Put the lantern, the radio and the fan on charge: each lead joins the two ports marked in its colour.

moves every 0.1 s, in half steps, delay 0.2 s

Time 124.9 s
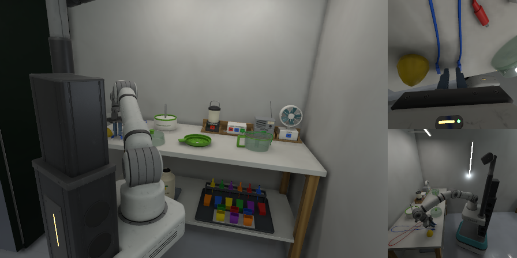C517 R400605549512587452598481491016e428535493

hold
R501502499
R504500499
R507500499
R507500499500500506500
R507500499500500508500
R510500499501500510500
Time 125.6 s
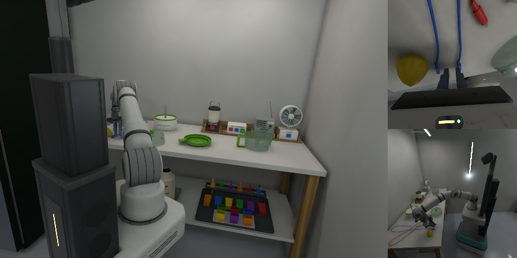C517 R401605548513587452598481491016e428534493

R511502498501500513500
R511504498501500516500
R511506498501500516500
R510508499501500513500
R509510498501500510500
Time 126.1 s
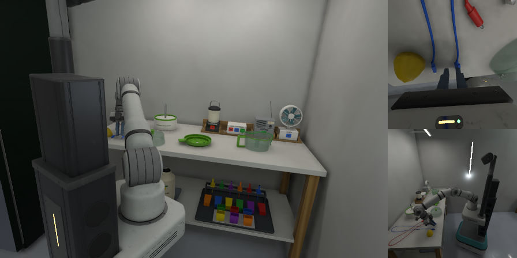C517 R404604548504588452599491491016e433530492

R507512499500500508500
R508508500501500507500
R506506500
hold
hold
